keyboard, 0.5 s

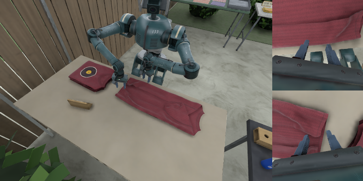R -106 771 684, 1 100 1, -99 1 15, 50. L 101 757 758, 1 100 0, -67 0 74, 49. Base. Camera 1661, 2 77 64, 100 -2 0

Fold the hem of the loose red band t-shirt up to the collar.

R> a1 f9 s12 q7 L> a46 f7 w23 e6
